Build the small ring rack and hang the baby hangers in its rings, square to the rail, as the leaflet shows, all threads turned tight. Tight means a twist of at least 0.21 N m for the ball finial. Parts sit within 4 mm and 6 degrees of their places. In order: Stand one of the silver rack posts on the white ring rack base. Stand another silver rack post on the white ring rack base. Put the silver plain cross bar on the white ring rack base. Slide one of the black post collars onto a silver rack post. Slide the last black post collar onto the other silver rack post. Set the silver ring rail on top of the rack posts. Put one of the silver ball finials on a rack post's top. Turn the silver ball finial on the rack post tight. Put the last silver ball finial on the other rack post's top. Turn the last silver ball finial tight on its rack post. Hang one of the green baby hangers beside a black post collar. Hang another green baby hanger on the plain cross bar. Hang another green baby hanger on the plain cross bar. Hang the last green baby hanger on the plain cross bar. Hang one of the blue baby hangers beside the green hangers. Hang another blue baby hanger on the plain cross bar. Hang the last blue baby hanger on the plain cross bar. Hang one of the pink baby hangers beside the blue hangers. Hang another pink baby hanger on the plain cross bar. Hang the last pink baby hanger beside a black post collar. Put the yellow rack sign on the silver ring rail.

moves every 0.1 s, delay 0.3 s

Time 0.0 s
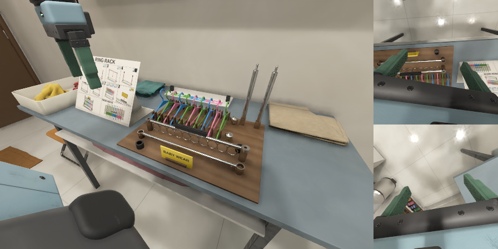C535 R613535222499600501427499568110e594490147 L445525329500600501427500568110e386490283 E543535

hold
R500498500 L500498500
R499492500e498492499 L499493499e496500506
R499485499e497484499 L499486499e493497510
R499480499e496478499 L499481500e494490510
R500476500e496476500 L500476500500500500500e497485508
R501474500e495475501 L501473500e498483506
R500476500e496477500 L500476500e499483504
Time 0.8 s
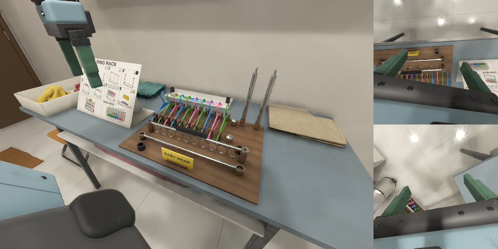C535 R614534222499600501427499568110e594490148 L446525330501600501427500568110e385493287 E543535

R500479500e497479500 L500480500e498484503
R500480500500500499500e497480500 L500480500e498483503
R500480500e497480500 L500480500e499483502
R500481500e498481500 L500481500e499484502
R500481500e498481500 L500481500e499484502
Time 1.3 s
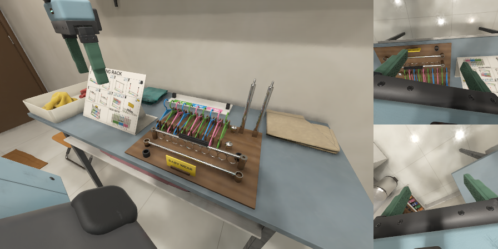C535 R616533225500600501427499568110e594489151 L448524332501600501427500568110e387495292 E543535

R500481500e498480500 L501481501e499483502
R500480500e498479501 L500480501e499482502
R501480501e498479501 L500479500e499482502
R501480501e498480501 L500480500e499482502
R500481500e498480501 L501481500e499483503
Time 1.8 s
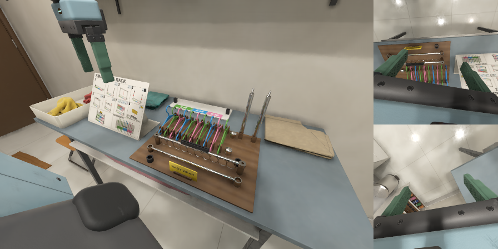C535 R618533227500600501427499568110e594489154 L450524335501600501427500568110e389497296 E543535

R500483500e499481500 L501483501e499484504
R500489501500500501500e500483500 L500489501e498487505
Re501492501 L500496501e498495504
Le500500503
hold
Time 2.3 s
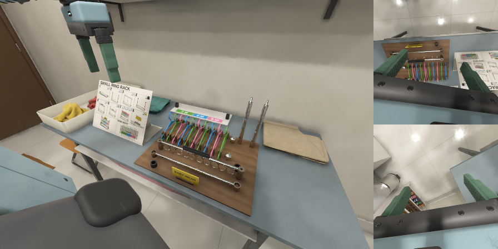C534 R620535230500600501427499568110e596490157 L452526337500600501427500568110e390499300 E543535

hold
R501499499 L500499499
R501499499
R502499497500501500500
R503498494500502499500
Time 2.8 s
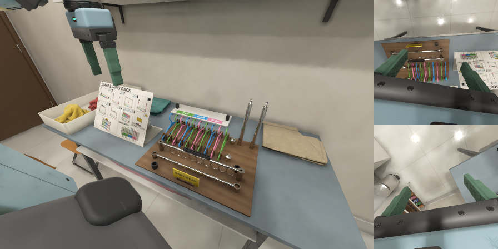C534 R620536230499600501427499568110e596490157 L453527337500600501427500568110e390500301 E543535

R505497491501502499500
R506496489501502499500
R508496487502503499500e496500488
R508496484502504499500e494500486
R508495481502505499500e495502484
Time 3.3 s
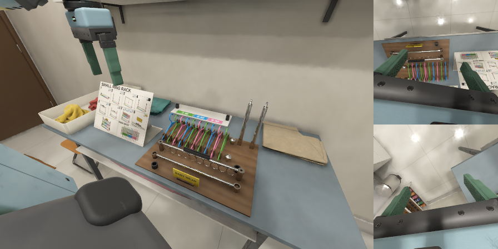C535 R623535226500600502429499570110e596491153 L453527337501600501427500568110e390500301 E543535

R510496479502505499500e496504482
R511496478502505499500e496505481
R510497476503505499500e495507479
R510498475503506499500e494508478
R510500474504506500500e495510477
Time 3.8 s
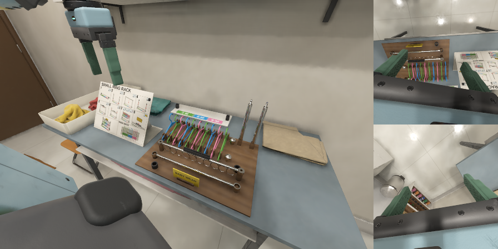C534 R628533216502600506435497576110e594493144 L453527337501600501427500568110e390500301 E543535

R509501473504506500500e495511477
R509503473504506501500e495514476
R508505474505506501500e496516477
R507507475506506502500e496518477
R506509476506505503500e497520478
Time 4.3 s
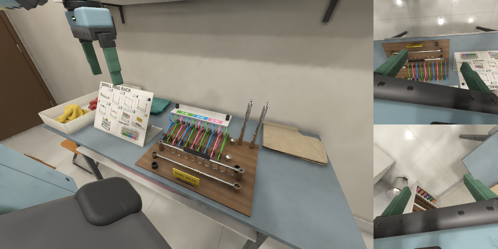C534 R633533202503599513444491582110e591499132 L453526337501600501427500568110e390500301 E543535

R506511478506504503500e499523480
R505513482506504503500e500524482
R504515485507504504500e501526483
R503517489507502504500
R502518493506501504500
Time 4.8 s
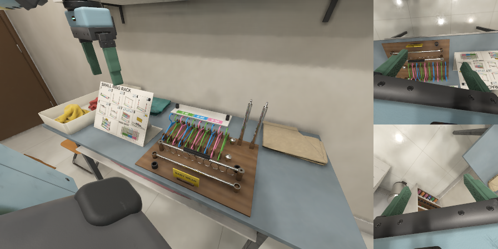C534 R636538190500597525452478585110e590511120 L453526337501600501427500568110e390500301 E543535

R501519498506500504500e506528493
R500519503507499505500e507529495
R500519507506498505500e510530499
R499517511506497504500e511528502
R497516516505495503500e513526506
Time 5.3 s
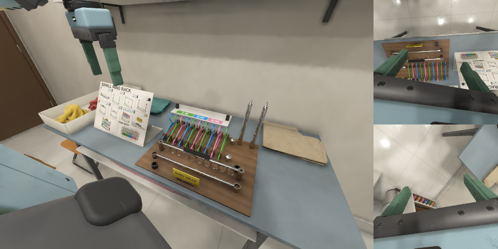C535 R637548187493592538456463582110e592526114 L453527337501600501427500568110e390500301 E543535

R496514521505494502500e514524509
R495512524504494502500e516523512
R494510527504493502500e516520515
R494507530504492501500e517516518
R495505531503492500500e518514521
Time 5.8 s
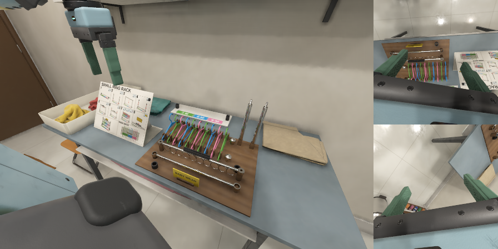C534 R635556197483587546451452573110e599540118 L453526337501600501427500568110e390500301 E543535

R496502533503492500500e518509523 Le500498500
R497501534502492500500e517504525 Le501499500
R498499535501492499500e518501527
R497498530500493499500e515497525
R496499523497494498500e511493521 Le501500500
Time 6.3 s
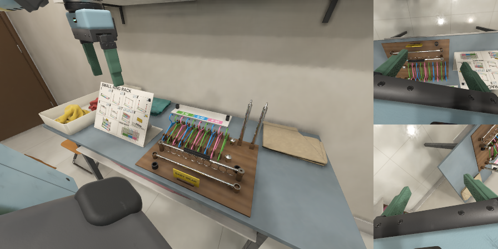C534 R633559215475585547441449562110e608547129 L453527337500600501427500568110e390500301 E543535

R496499517495495497500e509490518
R496499513494496497500e507488516 L500500500e500499500
R497500509493496497500e505487515 Le500502501
R498499507492497496500e504486514
R498497505492497496500e503485513
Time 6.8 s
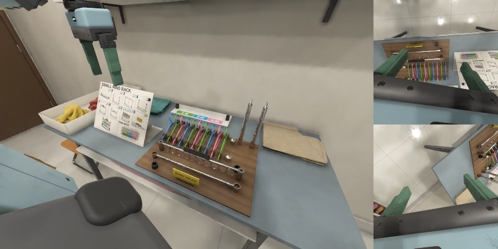C534 R632558225475589539434455560110e614543141 L453527337501600501427500568110e390500300 E543535

R498496504493498495500e502482512
R500496502493499495500e501484510
R501494501493499495500e500483509
R502494499492499495500e499482508
R502494498493500495500e499485507
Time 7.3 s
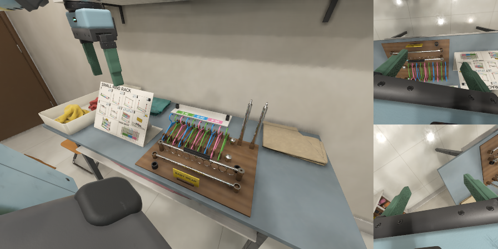C535 R631556227480595524428469562110e616534147 L453527337500600501427500568110e390500301 E543535

R503494497494501495500e498485505
R503494497494501495500e497484504
R503493496494501495500e497485504
R503493496495501496500e497487504
R503493496495501496500e497488503
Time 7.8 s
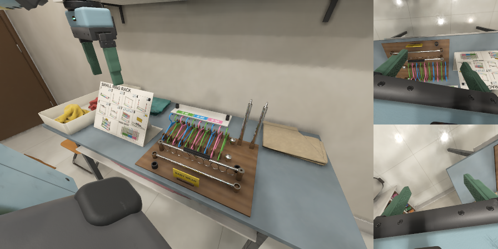C534 R632553226489599512426484565110e615525151 L453526337501600501427500568110e390500301 E543535

R503494495496501496500e497489502
R503494496496501497500e497490502
R503496496497501497500e497492501
R502496497498501498500e497493500
R501496497498501498500
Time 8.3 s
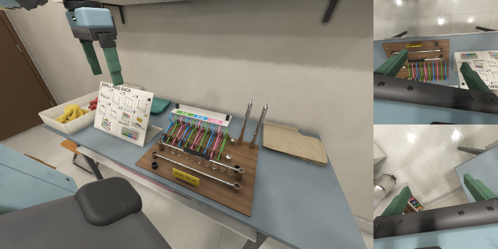C534 R634550224497600503426495567110e613519152 L453527337501600501427500568110e390500301 E543535

R501497498
R501499499499500499500
hold
hold
hold
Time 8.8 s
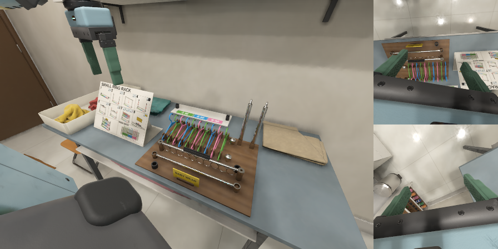C535 R634548223500600500427500568110e612517152 L453526337501600501427500568110e390500301 E543535

B501502501
B502505502
B504508503
B506511504
B507513505
B508516506
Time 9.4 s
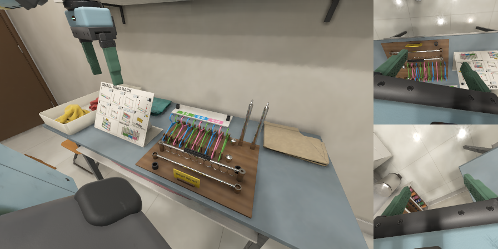C534 R634548223500600500427500568110e613517152 L453526337501600501427500568110e391500300 E543535

B510519507
B511522508
B512525509
B514527510
B515529511
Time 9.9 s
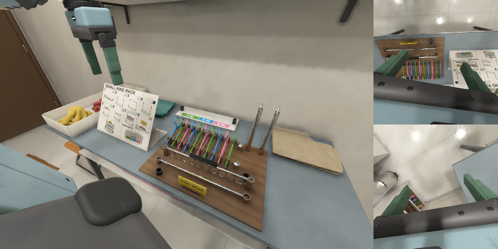C534 R634548223500600500427500568110e612517153 L453526337501600501427500568110e390500301 E543535

B516531511
B516533512
B517535513
B518537514
B519538514
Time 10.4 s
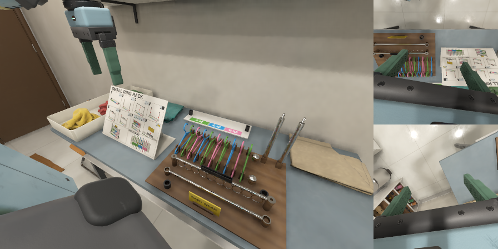C535 R634548223500600500427500568110e612517152 L453526337501600501427500568110e390500301 E543535

B519538514
B519539514
B520539514
B520540515
B520540515
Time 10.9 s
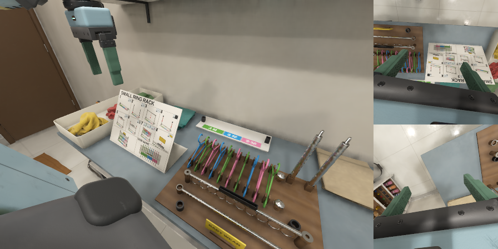C535 R634548223500600500427500568110e612517152 L453526337501600501427500568110e390500301 E543535

B520540515
B520539514
B519539514
B519538514
B518537514
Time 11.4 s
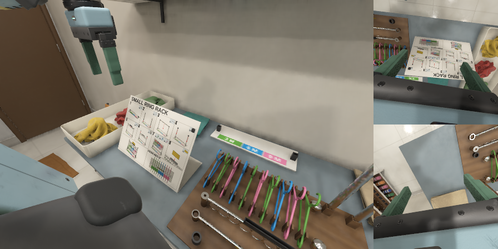C535 R634548223500600500427500568110e612517152 L453526337501600501427500568110e390500300 E543535

B518535513
B517534512
B516532512
B515530512
B514528511
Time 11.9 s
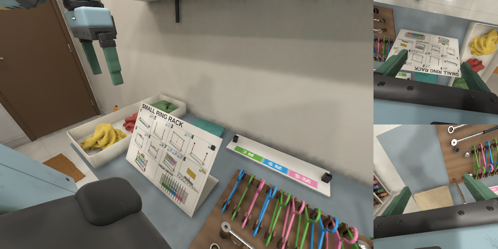C535 R634548223500600500427500568110e612517152 L453526337501600501427500568110e390500300 E543535

R500500499 B513526509
B512523508
B510520508
B509518507
B508515505
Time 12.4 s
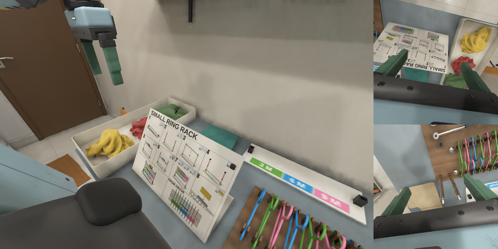C535 R634548222500600500427500568110e613517152 L453526337501600501427500568110e390500300 E543535

B506512504
B504509504
B503507503
hold
hold
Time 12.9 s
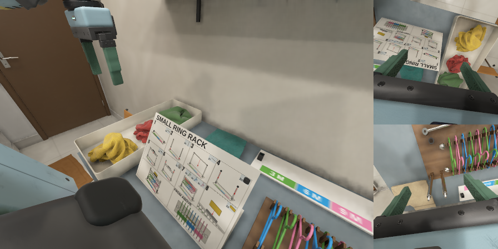C535 R634548222500600500427500568110e612517152 L453526337501600501427500568110e390500300 E543535

hold
hold
hold
hold
hold
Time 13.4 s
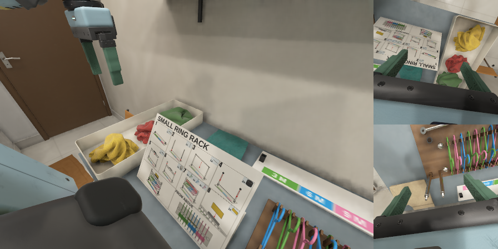C534 R634548223500600500427500568110e612517152 L453526337501600501427500568110e390500301 E543535

hold
E498500
E483503
E458507
E426512
E394516
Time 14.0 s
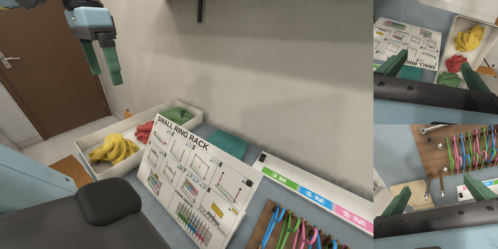C535 R634548225500600500426500567110e614517154 L451526337501600501426500567110e389500299 E542535

E369520
E352523
E344524
E346524
E358522
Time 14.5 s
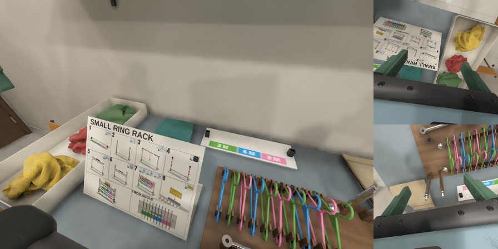C540 R615546296500600500402500518110e635515225 L401524294500600501402500518110e368498230 E510540

E379518
E409514
E443508
hold
hold
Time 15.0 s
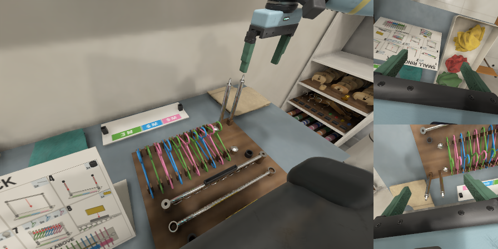C546 R541544356500600500415500448110e603512316 L382522212499600501415500448110e401495142 E468546

hold
hold
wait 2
R499504507500500500460
R498509517500500500460e493508507
R496517532500500500460
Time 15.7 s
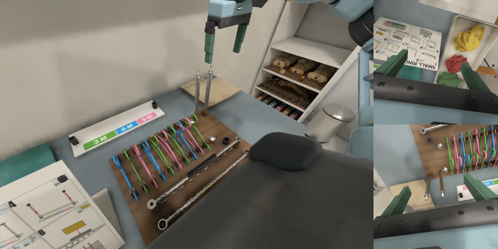C547 R528544360500600500420500440110e594512326 L384522200499600501420500440110e410495133 E463547

R494524544500500500460
R493527550500500500461
R493525548
R495520536
R497512523
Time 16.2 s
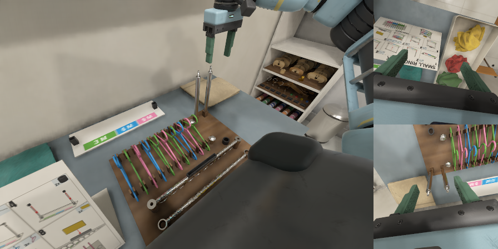C547 R526552375500600500420500440059e585516331 L384522200499600501420500440110e410495132 E463547

R498505511
hold
hold
hold
R501507500
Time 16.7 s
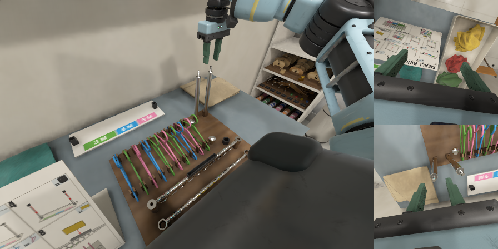C547 R524560389500600499420499440041e577519334 L384522200499600501420500440110e410495132 E463547

R502515500
R503524500e507507500
R503530500e506507501
R502533500
R501532500
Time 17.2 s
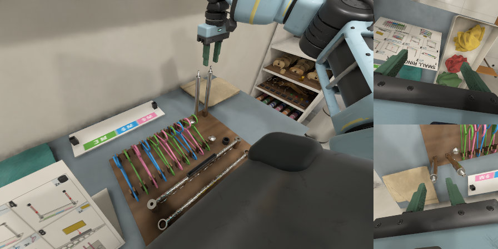C547 R524564389500600500420500440041e579521334 L384522200499600501420500440110e410495133 E463547

R500526500
R500518500
R500509500
hold
hold
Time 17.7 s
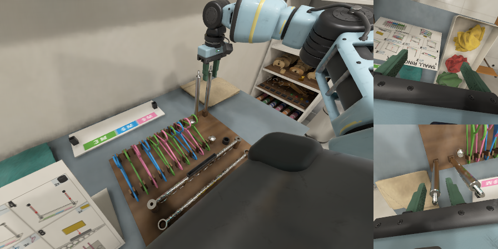C547 R525579389500600500420500440041e581526335 L384522200499600501420500440110e410495132 E463547

R500500500499500500460
hold
hold
hold
hold
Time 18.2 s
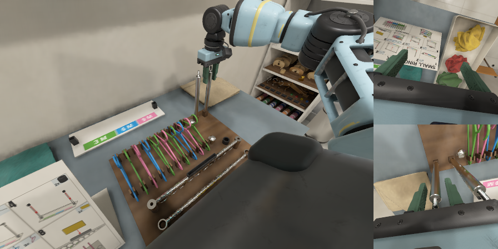C547 R525581389500600499420499440023e581526335 L384522200499600501420500440110e410495133 E463547

hold
R500499500
R500494500
R500486500
R500475500501500500500
R499466500501501500500
R497464501500505500500e492483497
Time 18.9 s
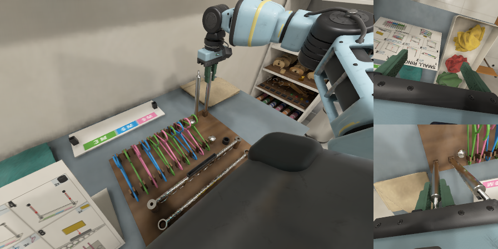C547 R525579389500600499420499440018e581525335 L384522200499600501420500440110e410495132 E463547

R494468503500510500500
R490476505501517500500
R485484506501523500500
R483495507500525500500
R483504507500523500500
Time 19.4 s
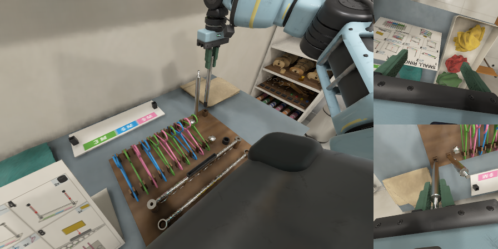C547 R523563390499600500414499449018e575518335 L384522200499600501420500440110e410495133 E463547

R488507506500517500500
R493504504501510500500
R497502501501505500500
hold
R500500500
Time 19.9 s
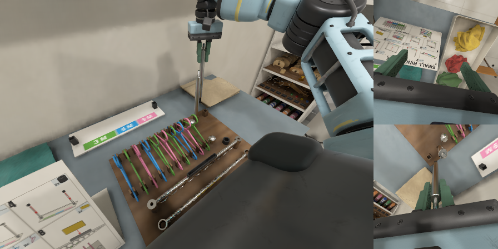C547 R516562393500600499401500485018e566518336 L384522200499600501420500440110e410495132 E463547

hold
hold
B501501506
B502502517
B503503530
B505504542
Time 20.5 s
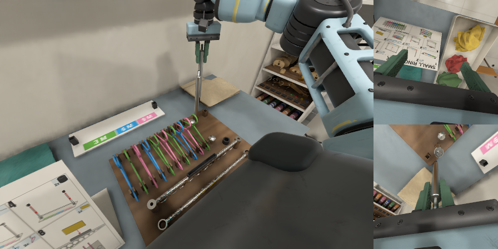C547 R515562393500600500401500488018e565518336 L384522200499600501420500440110e410495132 E463547

B506505552
B507507561
B508508568
B508508574
B508508577
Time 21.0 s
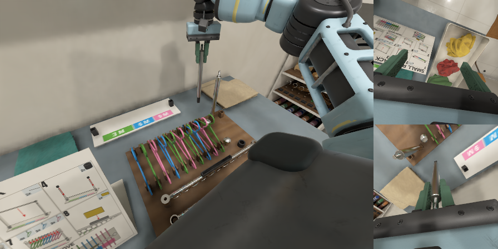C547 R515562393500600500401500488018e562518337 L384522200499600501420500440110e411495130 E463547

B508508578
B508508576
B508508573
B508508568
B507507561
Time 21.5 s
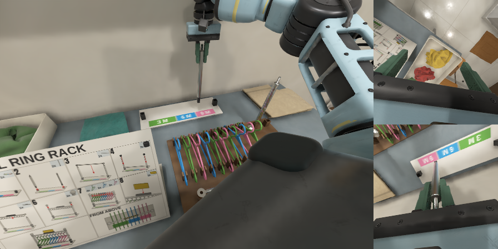C547 R515562393500600500401500488018e562518337 L384522200499600501420500440110e411495129 E463547

B506505552
B505504541
B503503530
B502502518
hold
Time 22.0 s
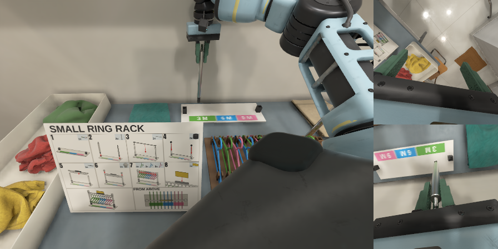C547 R515562393500600500401500488018e564518337 L384522200500600501420500440110e411495131 E463547

hold
hold
hold
hold
R499502500500502500500
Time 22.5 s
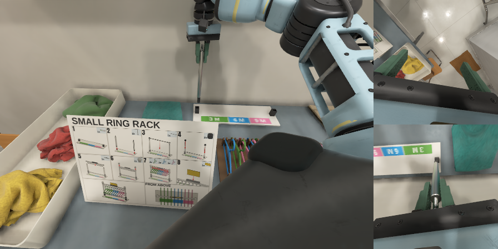C547 R515562393500600500401500488018e566518336 L384522200499600501420500440110e410495132 E463547

R499506501500505500500
R498510503500509500500
R498512504500511500500
R498511503500510500500
R499507501500507500500
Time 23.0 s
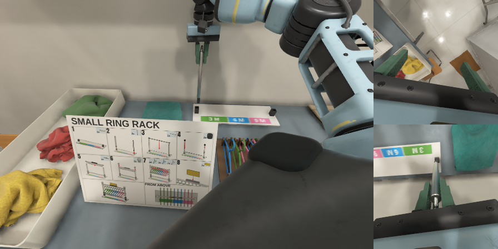C547 R515564393500600500400500493018e566519336 L384522200499600501420500440110e410495133 E463547

R499503501
hold
hold
hold
R500500499
